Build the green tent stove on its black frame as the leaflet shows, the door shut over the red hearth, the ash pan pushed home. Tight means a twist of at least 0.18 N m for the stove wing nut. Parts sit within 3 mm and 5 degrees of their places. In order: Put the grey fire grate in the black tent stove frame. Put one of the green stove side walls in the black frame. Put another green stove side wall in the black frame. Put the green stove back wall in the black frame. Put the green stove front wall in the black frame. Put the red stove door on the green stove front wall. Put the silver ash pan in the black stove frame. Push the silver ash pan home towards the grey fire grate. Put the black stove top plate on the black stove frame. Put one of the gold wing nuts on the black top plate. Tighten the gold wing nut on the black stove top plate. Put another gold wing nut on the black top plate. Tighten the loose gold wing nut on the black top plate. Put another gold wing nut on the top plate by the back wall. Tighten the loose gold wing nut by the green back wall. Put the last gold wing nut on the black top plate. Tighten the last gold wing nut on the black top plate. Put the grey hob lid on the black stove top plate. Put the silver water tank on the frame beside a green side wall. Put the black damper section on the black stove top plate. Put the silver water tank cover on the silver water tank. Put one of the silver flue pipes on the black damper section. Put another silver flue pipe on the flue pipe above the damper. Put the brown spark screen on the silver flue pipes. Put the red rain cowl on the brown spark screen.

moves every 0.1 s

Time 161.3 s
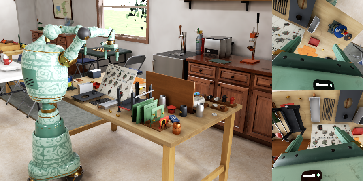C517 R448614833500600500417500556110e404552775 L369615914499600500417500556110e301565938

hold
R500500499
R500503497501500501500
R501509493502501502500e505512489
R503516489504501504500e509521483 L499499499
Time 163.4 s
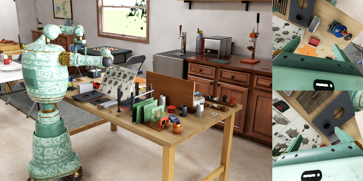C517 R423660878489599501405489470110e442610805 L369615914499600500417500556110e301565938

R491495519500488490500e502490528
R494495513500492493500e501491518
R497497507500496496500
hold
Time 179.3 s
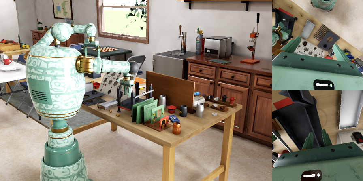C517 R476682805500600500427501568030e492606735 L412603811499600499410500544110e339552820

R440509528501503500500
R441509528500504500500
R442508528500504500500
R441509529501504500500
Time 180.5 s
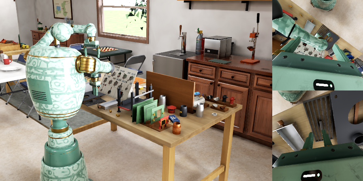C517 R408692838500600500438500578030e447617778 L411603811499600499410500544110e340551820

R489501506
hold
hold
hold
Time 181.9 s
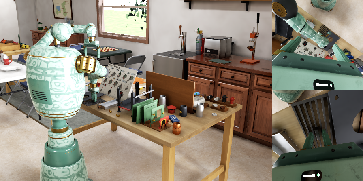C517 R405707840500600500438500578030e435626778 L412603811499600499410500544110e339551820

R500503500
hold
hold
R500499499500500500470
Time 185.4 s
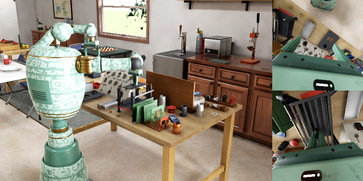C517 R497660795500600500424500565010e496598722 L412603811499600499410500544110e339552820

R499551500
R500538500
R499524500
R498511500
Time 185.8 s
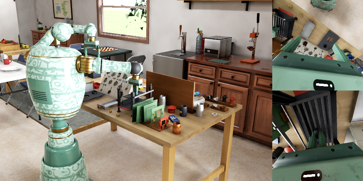C517 R497677795500600500424500565010e495605724 L412603811499600499410500544110e339552820

hold
hold
hold
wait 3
R499504501500499500500
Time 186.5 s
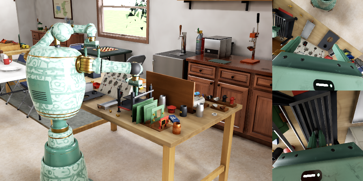C517 R497678795500600500424500565010e495606724 L412603811499600499410500544110e339552820

R498510502
R498513502
R498512503
R498509501
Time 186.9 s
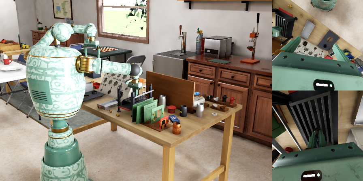C517 R496685796500600500423500564010e494608726 L412603811499600499410500544110e339552820

R499505500
R500503500
R500503500
hold
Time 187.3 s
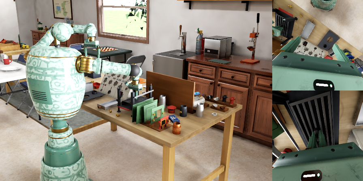C517 R496687796500600500423500564010e494610726 L412603811499600499410500544110e339552820

R499499499
hold
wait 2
R499500500500500500510 L491497499
R499499500 L481495499
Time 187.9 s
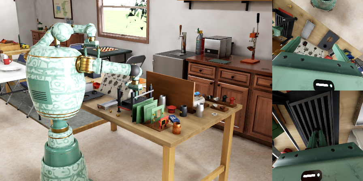C517 R496687796500600501423500564020e494610726 L411603811499600499410500544110e338551821

R499493499 L467491499
R499486499 L455487499
R499478499 L445484498
R498472498500498500500 L439483498
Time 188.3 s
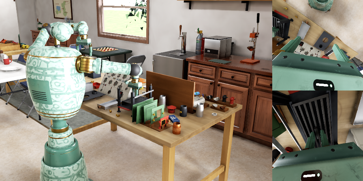C517 R496682796500600501423500564020e495608725 L393598811500600500410500544110e321548824

R494466495501491500500 L436483498
R490463491501484501500 L438483498
R488463488501481502500 L443484498
R489466488500482502500 L448485498
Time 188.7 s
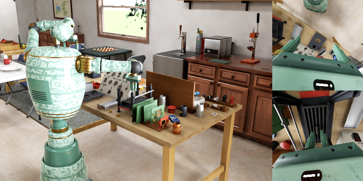C517 R492667793499600502412498548020e496602719 L368591811500600500410500544110e296548823

R491475491500486501500 L462489499
R494483495500490501500 L475493500
R497492497 L488496500
hold
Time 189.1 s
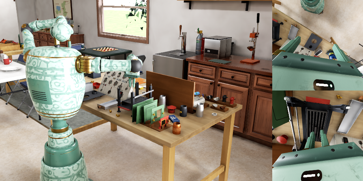C517 R490659790498600502406497535020e497599716 L356588811500600500410500544110e285549820

hold
hold
hold
B502501497
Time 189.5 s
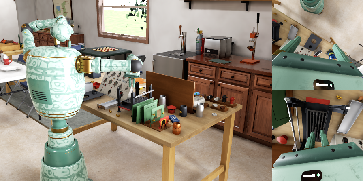C517 R490659790497600502406497535020e497599716 L356588811499600500410499544110e285549820

R500499500 B505502491
B509503483
B512503476
L500500500 B515504470
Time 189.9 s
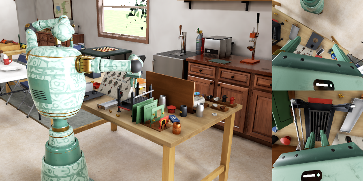C517 R494659787498600502408497540020e497599714 L361588815499600500413499549110e290549826

B519505464
B521506459
B524507454
B526508450
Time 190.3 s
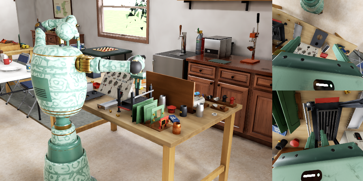C517 R503659779498600502414497551020e497599706 L375588824499600500420499560110e305549843

B528508447
B529508445
B530508443
B530508443
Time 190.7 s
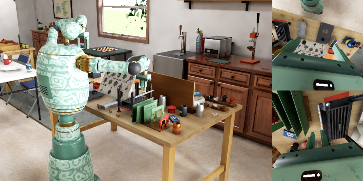C517 R513659768498600503424497565020e495599697 L394588833499600500431499572110e327549862

B530508442
B529507444
B528507446
B527507449
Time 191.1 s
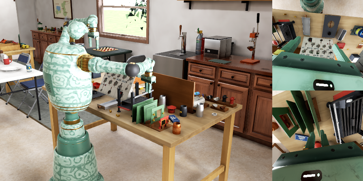C517 R521659754499600503435497576020e492599687 L415588838499600500443499583110e354549878

B525507452
B523507456
B521506461
B518505467
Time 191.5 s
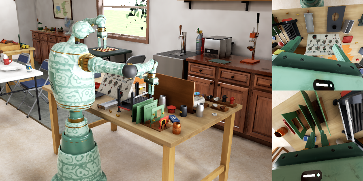C517 R526659743499600503445497584020e488599680 L431588840499600500454499589110e377549888

B514504473
B510503480
B507502486
hold
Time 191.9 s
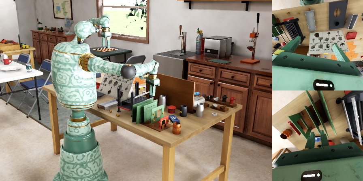C517 R527659738499600503450497587020e486599677 L437588840499600500459499591110e388549891

hold
hold
hold
hold
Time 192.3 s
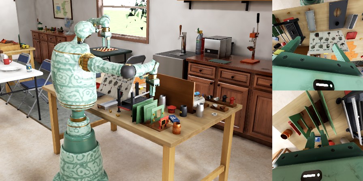C517 R527659738499600503450497587020e486599677 L437588839499600500459499591110e389549891

R496503500500497500500
R492507500500493501500
R487512500501488501500
R484515501501486501500
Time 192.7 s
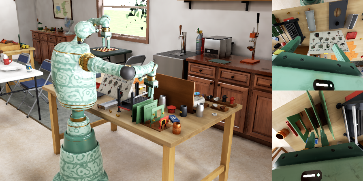C517 R523663738498600504440496580020e485600676 L437588840499600500459499591110e389549891

R485514500501487501500
R490510500500490501500
R495505500
hold
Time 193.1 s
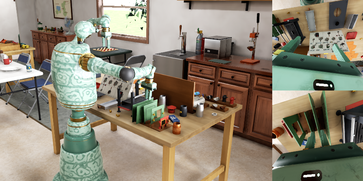C517 R520666738496600504431495572020e484602675 L437588839499600500459499591110e389549891

hold
hold
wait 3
R499507500
R498515500501499500500
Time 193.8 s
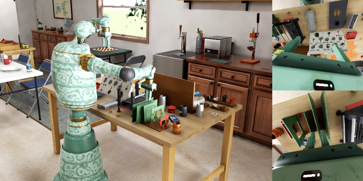C517 R520668739496600504431495572020e484603675 L437588840499600500459499591110e389549891

R497521500
R498523500
R499520500
R499515500
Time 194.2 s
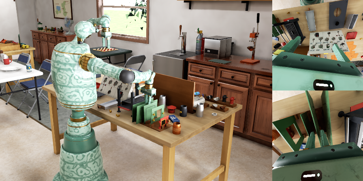C517 R519677739496600504430494572020e484606675 L437588840499600500459499591110e389549891

R499508500
hold
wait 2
R499500500500500500480
hold
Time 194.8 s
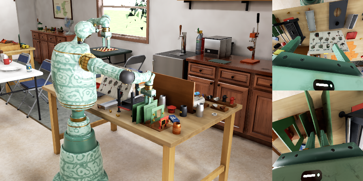C517 R519679739496600504430494571015e484607675 L437588840499600500459499591110e389549891

hold
hold
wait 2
R500495500
R500488500
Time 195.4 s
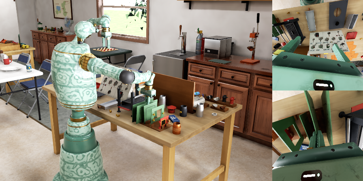C517 R519678739496600504430494572003e484607675 L437588839499600500459499591110e389549891

R501478500
R501469499
R500460499
R500452500500499499500
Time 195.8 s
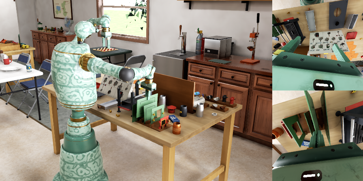C517 R519664738496600504430494571003e483603674 L437588839499600500459499591110e389549891

R500446501500498499500
R500441501
R498438504499499500500
R496437509499498499500
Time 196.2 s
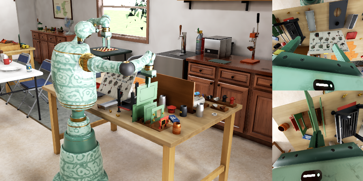C517 R519640739497600503429496570003e484594674 L437588839499600500459499591110e389549891

R491442518
R485451528500498499500
R479465538
R474479548500499499500
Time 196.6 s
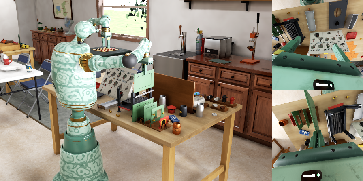C517 R512622752498600502427497568003e488583682 L437588839499600500459499591110e389549891

R472491552499498499500
R471498554
R470501555500498500500
R470502554
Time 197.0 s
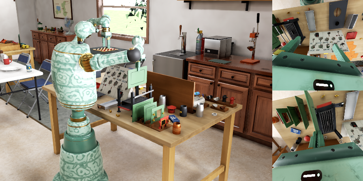C517 R500622775499600501425499566003e494578700 L437588840499600500459499591110e389549891

R470503554500499499500
R470503555500499499500
R471503552500498500500
R474503546500498500500
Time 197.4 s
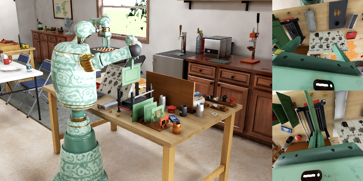C517 R488624797499600500424500565003e496574722 L437588840499600500459499591110e389549891

R479503537
R485501527
R492500515
R497499506
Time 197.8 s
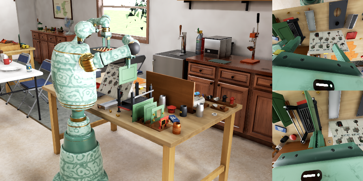C517 R482625807499600500424500564003e494573734 L437588840499600500459499591110e389549891

hold
hold
hold
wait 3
R499504500500500499500
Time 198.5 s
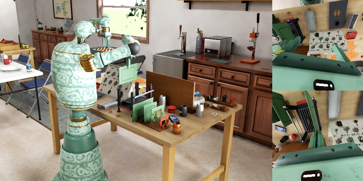C517 R482625807499600500424500564003e494573735 L437588840499600500459499591110e389549891

R498509501
R498511502
R499510502500499500500
R499510501e503511502
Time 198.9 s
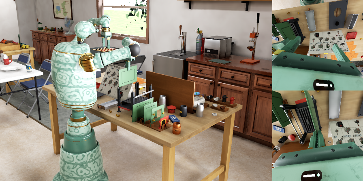C517 R482630808500600500423500564003e495576736 L437588840499600500459499591110e389549891

R499511500
R499512499
R499515499
R499522499
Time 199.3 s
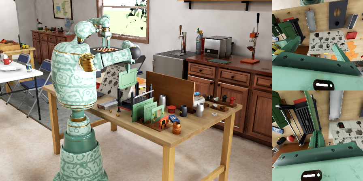C517 R482636808500600500423500564003e496580736 L437588840499600500459499591110e389549891

R500529499
R500536500
R500542500499500500500
R499543499
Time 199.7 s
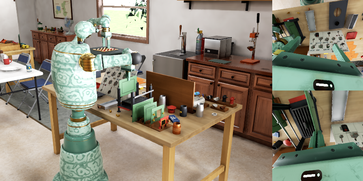C517 R482653808500600500423500564004e497591737 L437588840499600500459499591110e389549891

R500538499
R500530499e500524499
R500522499
R500514499
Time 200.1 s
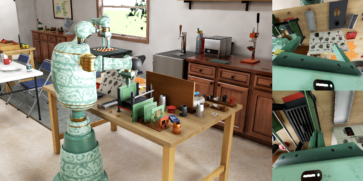C517 R482665808500600500423500564004e497601737 L437588840499600500459499591110e389549891

R500510499500500499500
R499505499
hold
hold
R500502499499500500515
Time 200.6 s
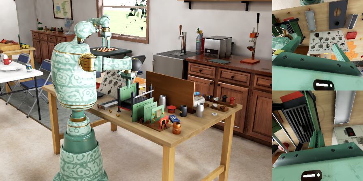C517 R482667808501600500423500564003e497602737 L437588840499600500459499591110e389549891

hold
hold
hold
R499498500
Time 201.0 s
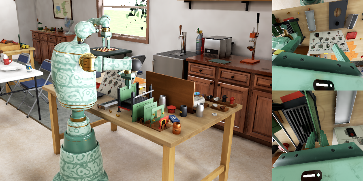C517 R482668808501600500423501564019e497603737 L437588840499600500459499591110e389549891

R499492500
R499484500
R500476499
R501473496
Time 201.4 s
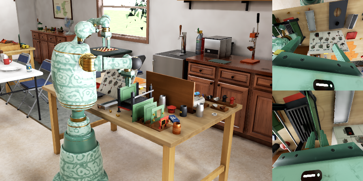C517 R482662808501600500423501564019e497598737 L437588840499600500459499591110e389549891

R506477487
R512486476501501501500
R519491463501502501500
R523493453500503501500
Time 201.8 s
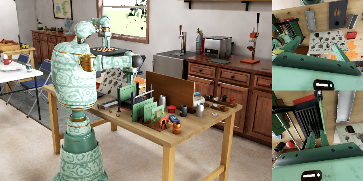C517 R487655798500600501424500565019e499594726 L437588840499600500459500591110e389549891

R525497448500503501500e500503445
R526501446500503501500e496508443
R526506447500502501500
R526510446500503501500
